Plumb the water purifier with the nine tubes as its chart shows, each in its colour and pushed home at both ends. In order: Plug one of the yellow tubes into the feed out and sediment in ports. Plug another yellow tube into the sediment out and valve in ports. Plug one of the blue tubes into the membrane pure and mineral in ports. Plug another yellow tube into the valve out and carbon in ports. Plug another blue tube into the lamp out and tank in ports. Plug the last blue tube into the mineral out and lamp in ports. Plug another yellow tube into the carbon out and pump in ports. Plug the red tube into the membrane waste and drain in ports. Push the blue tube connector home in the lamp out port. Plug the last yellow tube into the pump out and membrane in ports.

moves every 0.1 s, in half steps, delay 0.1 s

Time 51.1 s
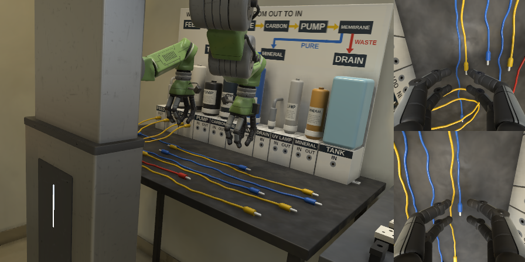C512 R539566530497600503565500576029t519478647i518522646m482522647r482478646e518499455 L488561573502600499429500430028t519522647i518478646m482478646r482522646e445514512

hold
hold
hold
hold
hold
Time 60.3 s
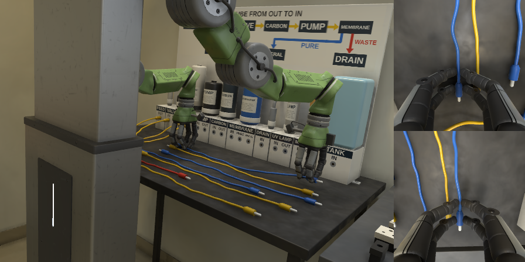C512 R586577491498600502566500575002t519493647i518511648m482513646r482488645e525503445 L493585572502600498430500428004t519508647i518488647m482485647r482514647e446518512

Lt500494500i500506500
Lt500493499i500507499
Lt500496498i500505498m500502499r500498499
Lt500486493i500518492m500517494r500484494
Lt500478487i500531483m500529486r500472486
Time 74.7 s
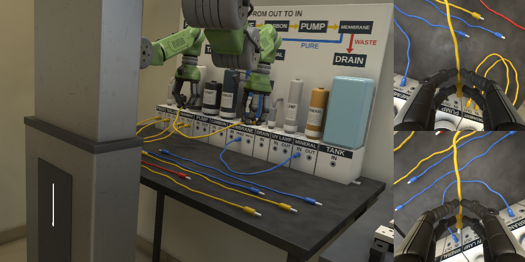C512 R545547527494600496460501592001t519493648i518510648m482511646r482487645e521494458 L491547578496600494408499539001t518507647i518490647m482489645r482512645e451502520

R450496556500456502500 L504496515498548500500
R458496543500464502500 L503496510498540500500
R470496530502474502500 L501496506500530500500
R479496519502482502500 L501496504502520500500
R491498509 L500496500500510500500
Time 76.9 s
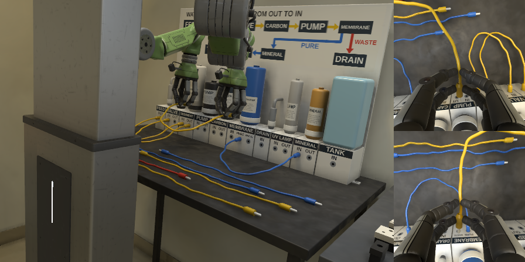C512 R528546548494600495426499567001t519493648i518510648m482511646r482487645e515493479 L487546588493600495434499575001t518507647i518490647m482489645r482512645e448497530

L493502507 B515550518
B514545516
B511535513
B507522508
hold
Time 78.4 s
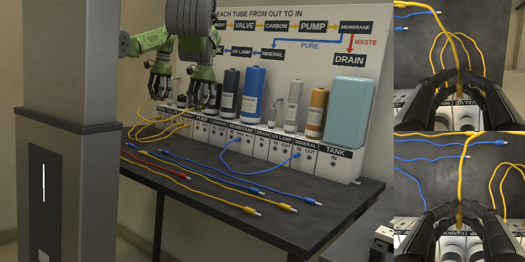C512 R504546578495600493422500562001t519493648i518510648m482511646r482487645e498494505 L461547614494600494429500570001t518507647i518490647m482489645r482512645e428497551

hold
hold
hold
hold
hold
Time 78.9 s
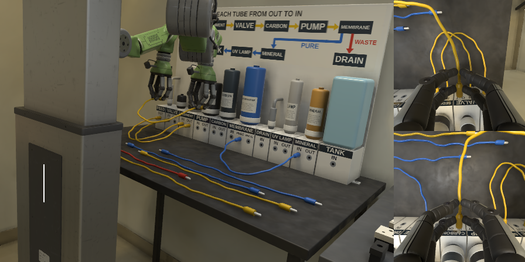C512 R505546577495600493422500562001t519493648i518510648m482511646r482487645e499494505 L462546614494600494429500570001t518507647i518490647m482489645r482512645e428497551

hold
R504514501502500498500 L504514501502500498500
R507536507505500497500 L507534507505500495500
R508556513509500493500 L510554514507498493500
R510566515511498491500 L514566516509498491500
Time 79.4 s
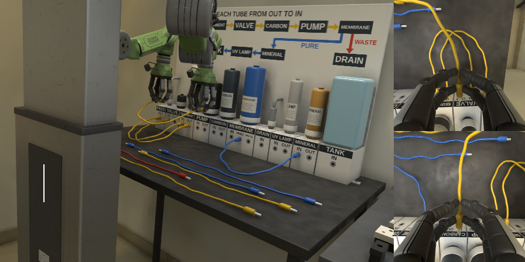C512 R506550578496600495421500562001t519493648i518510648m482511646r482487645e499495505 L463550614495600495429500570001t518507647i518490647m482489645r482512645e428499551

R512572516511498491500 L514572516509498491500
R514572514509500493500 L514570514509500491500
R513562512507500495500 L513558512507500493500
R511550510 L511548510
R509536507504500499500 L507536507
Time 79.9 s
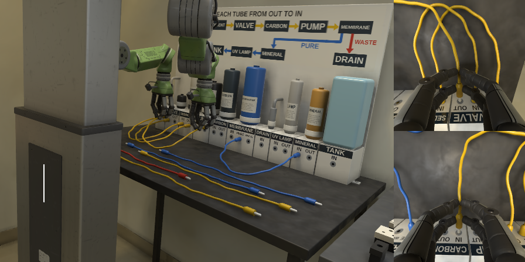C512 R509568583502600502421501561001t519493648i518510648m482511646r482487645e498502505 L467568619502600502428500570001t518507647i518490647m482489645r482512645e427507551

R505524505 L505524505502500498500
R502512500 L502512500
hold
hold
hold
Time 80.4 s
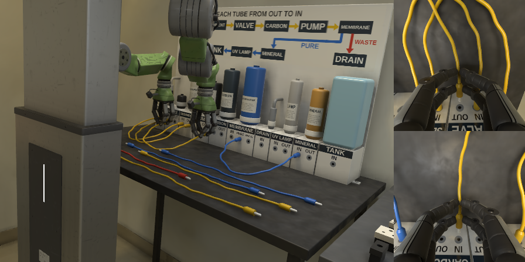C512 R510574584503600503421500561001t519493648i518510648m482511646r482487645e499503506 L468574621503600503428500569001t518507647i518490647m482489645r482512645e428508552

hold
hold
R498500500
Ri500461474 L500500500
R498500500
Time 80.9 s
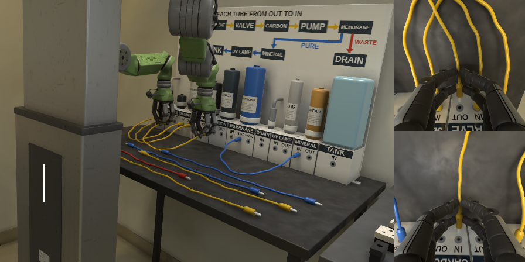C512 R510574584503600503421500561001t519493648i518510648m482511646r482487645e499504506 L468574621503600503428500569001t518507647i518490647m482489645r482512645e428508552

hold
hold
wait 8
R506498501 L506498501
R513498506t500537473i500450458m500455465r500544468 L511496506t500464474i500548461m500544467r500456468
R516498512t500541467i500446448m500450456r500549459 L515496510t500459468i500553451m500549458r500451459
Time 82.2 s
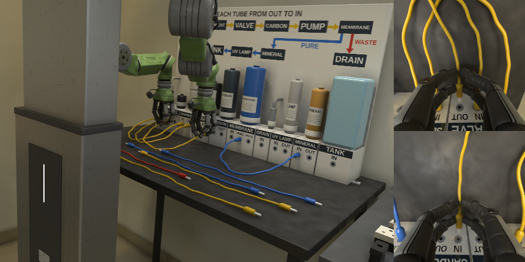C512 R510574585503600503421500561001t519493648i518510648m482511646r482487645e499503506 L468574621503600503428500569001t518507647i518490647m482489645r482512645e428508552

R514498514t500541466i500445447m500450455r500549458 L514496512t500459467i500553450m500550457r500451458
R512498514 L513498512i500554449
R513498512 L513498512
R513496510 L513498512m500549457
R511494510 L513496512502500500500
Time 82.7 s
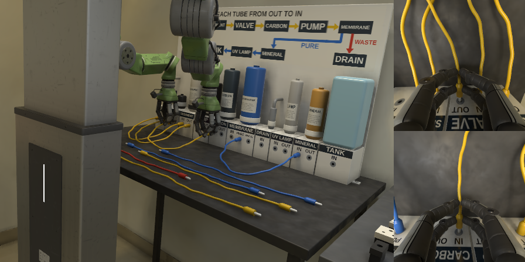C512 R515574589503600503421500561000t519494647i518510648m482511646r482488645e501502511 L472574625503600503428500569000t518506647i518490647m482489645r482512645e431506556

R512492514 L512494514
R518492519 L516494518
R523492525 L521494525
R523494525i500445447 L523496525
R524490530m500449455 L524492528
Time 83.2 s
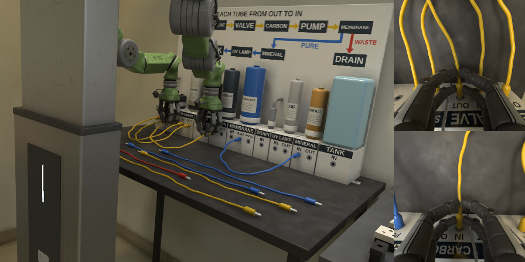C512 R516574590502600502421500561000t519494647i518510648m482512646r482489645e502500515 L474574627502600502428500569000t518506647i518490647m482489645r482512645e433505560

R528492534 L528492532
hold
R519502521t499539470i500447452m500455462r500545464 L521500523t500461469i500553452m500546461r500453461
R511502512t499536474i500450459m500458468r500541470 L509502509t500460467i500553450m500546459r500452459
R502504500t500532478i500454465m500462473r500537475 L500504500i500554449m500547458
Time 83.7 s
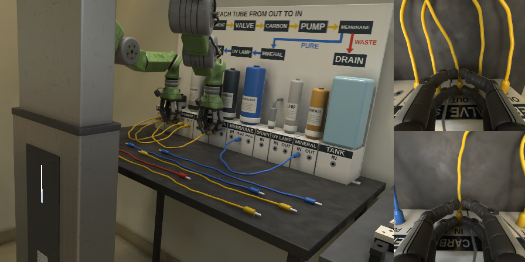C512 R517572592502600503421500561000t519494647i518510648m482509645r482489644e503498517 L475572628503600503427500569000t518506647i518490647m482492644r482511645e435503563

R497506494t500529482i500458471m500467479r500533480 L495506493r500452458
R495506489t500525485i500463476m500471483r500528484 L493506489
R495506489t500521488i500468482m500477488r500522489 L493504489
Rt500517492i500474487m500482492r500516493
Rt500513494i500481491m500489495r500510496
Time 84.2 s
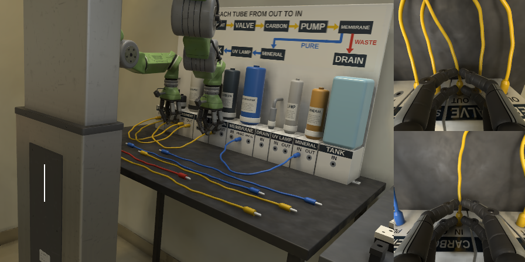C512 R517573592503600504421500562001t519493647i518510648m482510645r482489645e502500513 L475573628503600504428500569000t518506647i518490647m482492644r482511645e433505559

Rt500509496i500487494m500494498r500505499
Lt500460468i500553450m500546459r500452459
R499506494t500503497i500492495m500498499r500502499 L495506491t500471479i500543467m500536473r500462473
Rt500493499i500503498m500506501r500496501 L495506493t500495494i500515490m500511494r500487493
R501506496t500486499i500510498m500511501r500491501 L497506494t500513500i500491499m500489502r500508502
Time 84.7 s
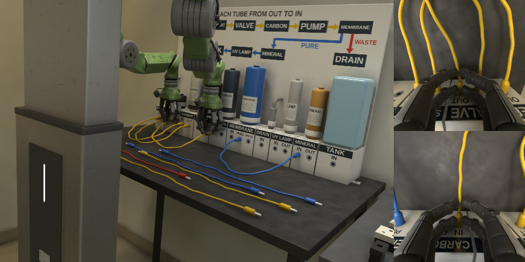C512 R516573591503600504421500561003t519492647i518511648m482511645r482487645e502500513 L475573628504600504428500569001t518507647i518490647m482492644r482511645e433505559

Rt499486500i500512499m500511501r500491501 Lt500515500i500487500m500486502r500512502
Ri500509500 L499506496498500502500t500515501i500485502m500484503r500513503
R500494498t500497500m500503500r500498500 L498496498t500506500i500492501m500492501r500509501
R499472494 L497468494t499500500i500498500m500498500r500502500
R496450485500502500500 L492446485500496500500t500498500m500501500r500501500
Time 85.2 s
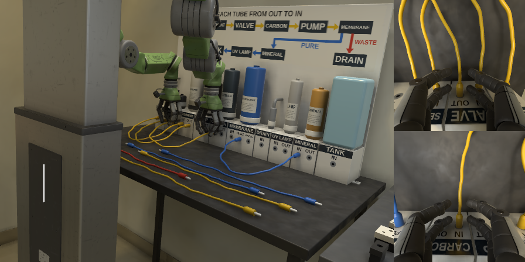C512 R516573591503600503421500561028t518478647i518522646m482522646r482478646e502500513 L474573627503600503428500569030t519523646i518478647m482477647r482523647e433505559

R500444456500512502500 L485444462500480500500r500499500
R510454425500526502500 L480458439498462500500
R531474407500538502500 L489476436496450499500r500499500
R549492406498544502500 L502492444496446499500r500499500
R565502412497548504500 L510502455498446502500
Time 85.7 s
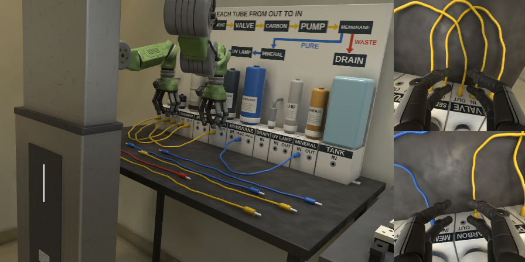C512 R520562576502600504435499576028t519478647i518522646m482522646r482478646e501501500 L471562616503600503411501546028t519522646i518478646m482478647r482523647e428506550

R572502419497550504500e509510449 L513504461496446501500
R577500424498550502500e508508457 L513500463496446499500
R579500424498550502500e509504465 L513500463496446499500
R579500426500550502500e510500471 L513498463498446500500
R579500426500550502500e509502477 L515500464498446500500e498500488
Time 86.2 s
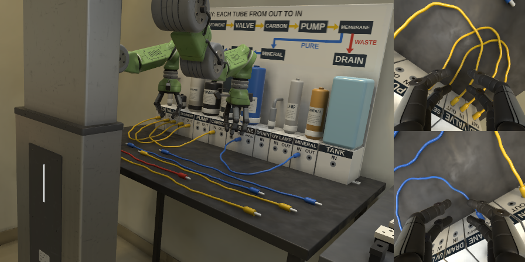C512 R540562555500600502475498597028t519478647i518522646m482522646r482478646e503503487 L475563606501600501400501498028t519522646i518478646m482478647r482522647e427509545

R578498428498550502500 L515500464498446498500
R580500430498548502500 L517500466498446498500
R582502431498548500500 L517502468496446499500
R582502431498550500500 L515502468496446499500
R582504431498550502500 L515504466498446500500
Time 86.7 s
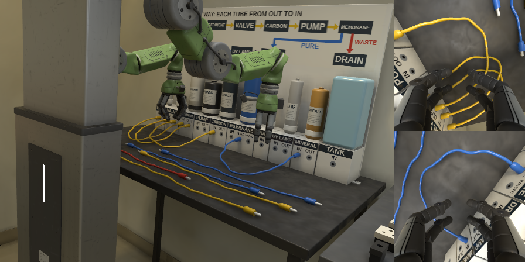C512 R562563537499600502520499598028t519478647i518522646m482522646r482478646e506503482 L479563597501600500413501451028t519522646i518478646m482478647r482522647e427510541

R580506434500548502500 L513506463498446500500
R570510443500542500500 L511508467498452498500
R559510456498534500500 L506512473498462498500
R543510469498524500500 L503512478498472500500
R529508480498516498500 L502508486498482500500
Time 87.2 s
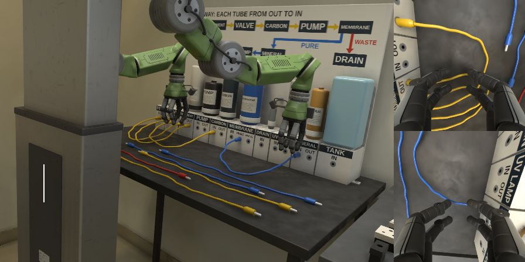C512 R581565522497600502556500583028t519478647i518522646m482522646r482478646e515502482 L482565589502600499441501419028t519522646i518478646m482478647r482522647e425512538

R514502490500510498500 L499504494500490500500
L496502497
R498498500
hold
hold
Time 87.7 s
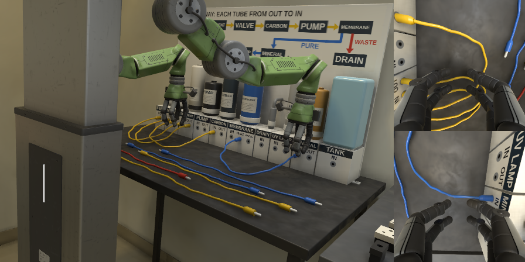C512 R584566520497600502561500580028t519478647i518522646m482522646r482478646e517502482 L482566588502600499446500416028t519522646i518478646m482478647r482522647e425513537

hold
R496498501
hold
hold
hold
B497499499
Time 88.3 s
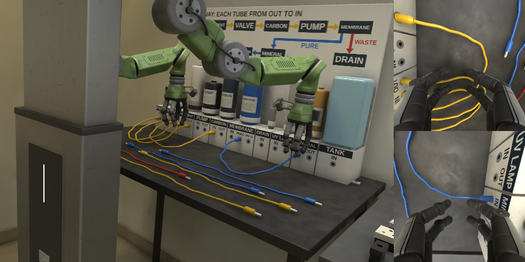C512 R583566521498600502561500580028t519478647i518522646m482522646r482478646e517502482 L482566588502600499446500416028t519522646i518478646m482478647r482522647e425513537

B487494496
B473486491
B460480486
B451476483
B448474482
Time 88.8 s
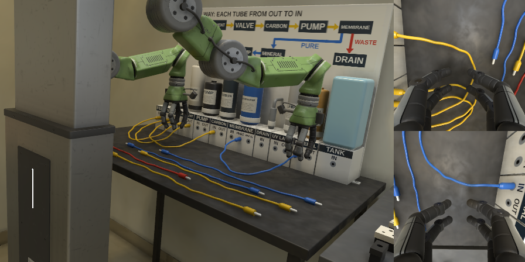C512 R582566504498600502563500578028t519478647i518522646m482522646r482478646e515502469 L483567574502600498444500417028t519522646i518478646m482478647r482522647e424513526

B450475483
B457479485
L502504512498500500500 B467484488
L500506514 B482491493
hold
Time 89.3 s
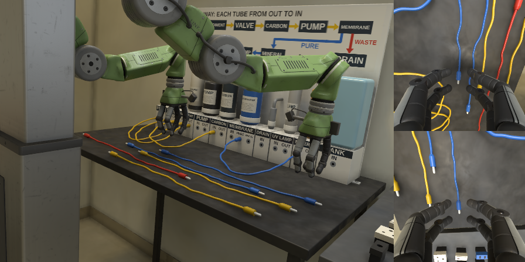C512 R579566470498600503567499574028t519478647i518522646m482522646r482478646e510502439 L484565546502600500439501420028t519522646i518478646m482478647r482522647e422513501

hold
hold
hold
hold
hold
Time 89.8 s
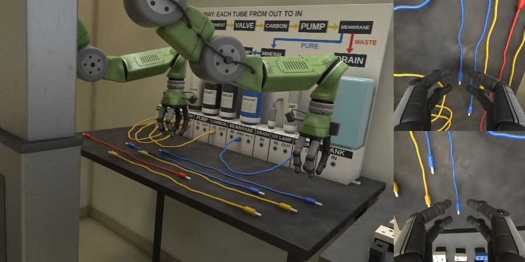C512 R579566471498600502567500574028t519478647i518522646m482522646r482478646e509502437 L484567547502600498439500421028t519522646i518478646m482478647r482522647e422513500

hold
hold
hold
hold
R498514502500498500500 L495514503500502500500
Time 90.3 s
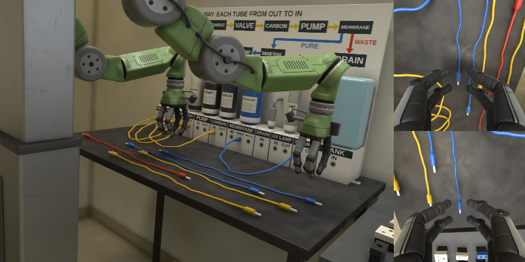C512 R579566470498600502567500574028t519478647i518522646m482522646r482478646e509502437 L484566546502600499439500421028t519522646i518478646m482478647r482522647e422513500

R496530499 L494530503
R494546499500496500500 L494546503500504498500
R496554499500494498500 L493552505500504498500
R496552501500494498500 L495552503
R496542501500496498500 L498544502
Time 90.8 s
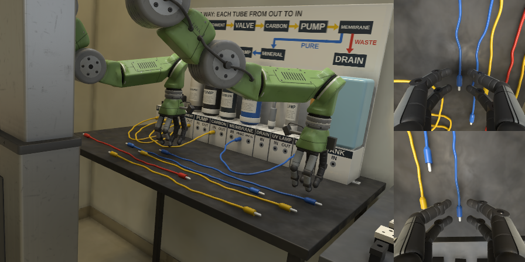C512 R578577470497600502564500576028t519478647i518522646m482522646r482478646e510504437 L483577547502600498437500422028t519522646i518478646m482478647r482522647e421515500

R496530501498496500500 L498532500
R496520499 L496520499
R498508500 L498508500
hold
hold
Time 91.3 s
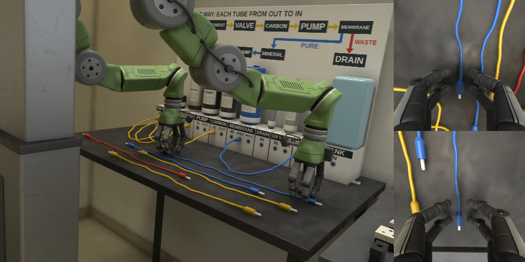C512 R578583470498600501563501578028t519478647i518522646m482522646r482478646e510506438 L483583547502600499437500422028t519522646i518478646m482478647r482522647e421516500

hold
hold
hold
R498498498
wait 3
R498506498502500498500t500505500i500496500m500495500r500504500 L496508497498502500500t500496500i500504500m500505500r500495500
R499512496 L495514495
R499512496t500505500i500496500r500504500 L495514495t500496500i500504500m500505500r500495500
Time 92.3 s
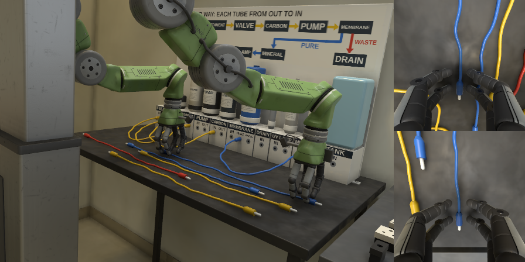C512 R578584470498600502563499578024t519480647i518520646m482520646r482480646e510506438 L483584547502600498436500423024t519520646i518480646m482480647r482520647e421516500

R500508498t500505500i500496500m500495500r500504500 L496508497t500496500i500504500m500505500r500495500
Rt500505500i500496500r500504500 Lt500496500i500504500m500505500r500495500
Rt500505500i500496500m500496500r500504500 L498506500t500496500i500504500m500505500
Rt500505500i500496500m500496500r500504500 L498506500t500496500i500504500m500505500r500495500
Rt500505500i500496500m500496500r500504500 Lt500496500i500504500m500499500r500500501
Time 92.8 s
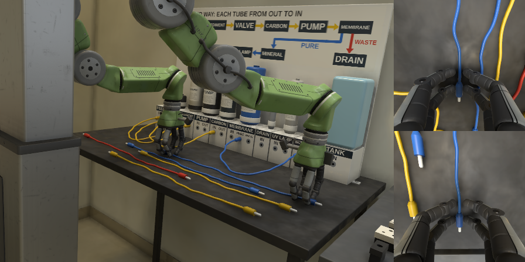C512 R578585470499600502563499578012t519488647i518515646m482515646r482485646e510506438 L483585547503600498436500423013t519514646i518485646m482486646r482515646e421516500

Rt500505500i500496500m500501500r500499500 Lt500496500i500504500m500499500r500501500
Rt500505500i500495500m500501500r500499500 Lt500496500i500505500r500501500
Rt500505500i500495500 Lt500496500i500505500r500501500
Rt500506500i500494500 Lt500495500i500505500
Rt500507499i500493499 Lt500494500i500506500
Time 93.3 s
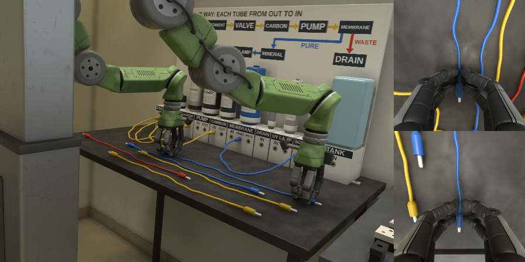C512 R578585470499600502563499578003t519493648i518511648m482515647r482485646e510506438 L483585547502600498436500423003t519509647i518490647m482486646r482515646e421516500

Rt500507497i500490496m500493498r500506498 Lt500496499i500507499
Rt500517491i500476488m500479491r500521492 Lt500493497i500510496m500508498r500493498
Rt500526484i500465478m500468482r500531483 Lt500483491i500524488m500521491r500479491
Rt500528483i500462475m500466480r500533481 Lt500474485i500534478m500532482r500468483
Lt500472483i500537475m500533480r500467480
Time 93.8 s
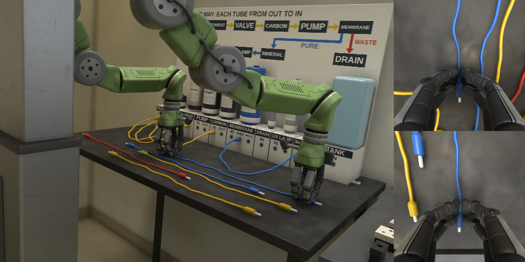C512 R578585470498600502563499578001t519494648i518511648m482512646r482488645e510506438 L483585547503600498436500423001t519508648i518491648m482488646r482513646e421516500

R496500499 L496502497500502502500
R494478503500496500500 L499482496500504502500t500473484r500468481
R491446507500490500500 L503456494500506502500
R491412509500486500500 L507426495500510500500
R486394510500482500500 L505410493500512500500
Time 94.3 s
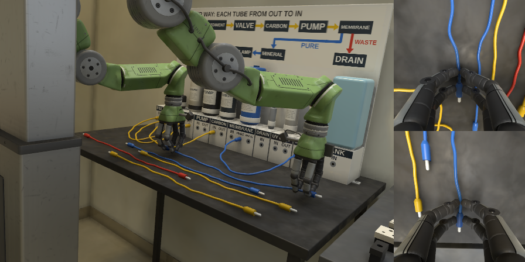C512 R577578471498600502559499581001t519494648i518511648m482512646r482488645e509505437 L484579546502600498434500425001t518507647i518491648m482488646r482512645e421516500

R484392516500474502500 L507404493498516500500
R481398524498464502500 L513406492498520500500
R478420531497456504500 L522418487498528500500
R475444537499450504500 L528432484498538502500
R473464539499448504500 L533448480498544502500
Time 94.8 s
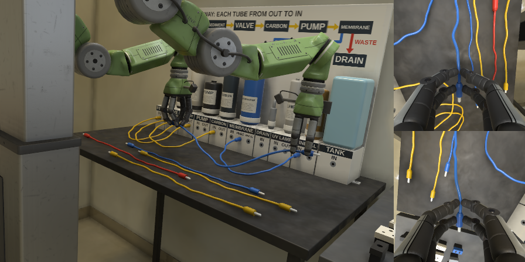C512 R573553477497600501532500595001t519494648i518511648m482512646r482488645e507498438 L487556543502600497420500440001t518507647i518491648m482488646r482512645e424511501

R471474538500446502500 L535462481498544500500
R471480536500448502500 L533476478496544499500
R469486536500448502500 L531484478496544499500
R471490536499448504500 L531488478498546500500
R471494536499448504500e504504519 L533492480498546498500
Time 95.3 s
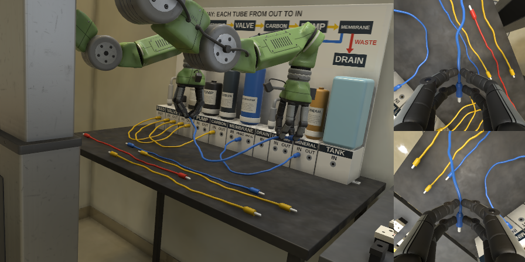C512 R565548487496600499484501599001t519494648i518511648m482512646r482488645e506496442 L497548538500600494403498477001t519507647i518491648m482488646r482512645e431505504

R471496536500448502500e502506518 L533494480498544498500
R471496538500448502500e500504518 L533496478498544500500
R471496538500448502500e501502520 L533494478498544500500
R471496536500448502500 L531496480496544497500
R471494536500448502500 L531496478496544497500
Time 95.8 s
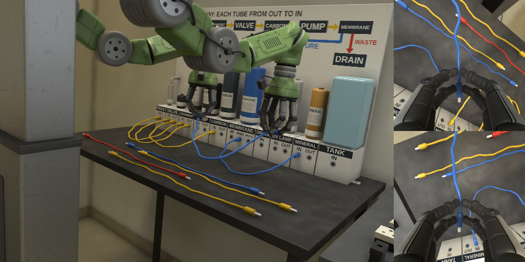C512 R558547497495600495440501580001t519494648i518511648m482512646r482488645e506497446 L506547533497600493402499518001t519507647i518491648m482488646r482512645e439501505

R473496535500450502500 L531496480498544498500
R476496531500456502500 L527496481498538498500e528482502
R478496525500464502500 L520496485498530500500e522482501
R483496520500474500500 L516496488500522500500e518488500
R488498513500482500500 L509498491500516498500e512494500
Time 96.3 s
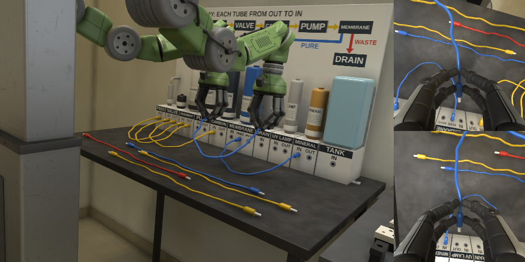C512 R552546505496600493413500550001t519494648i518511648m482512646r482488645e506497451 L513546528495600492413500550001t519507647i518491648m482488646r482512645e445497505

R493498505502490500500 L505498497500508498500
L498498498
R496498499500500500500
R498498500
hold
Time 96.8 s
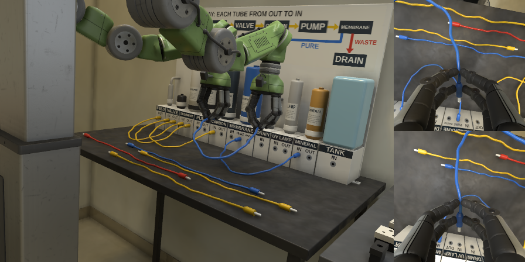C512 R551546506496600493410500544001t519494648i518511648m482512646r482488645e506497452 L515546527496600492416500555001t519507647i518491648m482488646r482512645e446497505

hold
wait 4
B502499498
B510495492
L498498500 B522490484
B533484477
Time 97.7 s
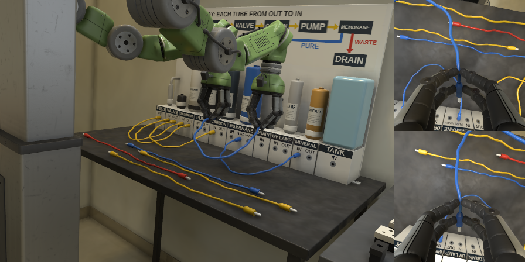C512 R553546506497600493411500545001t519494648i518511648m482512646r482488645e507497452 L516546527496600492417501555001t519507647i518491648m482488646r482512645e448497505

B541480472
B546478468
B547478467
B544479469
R491494495 B538482473
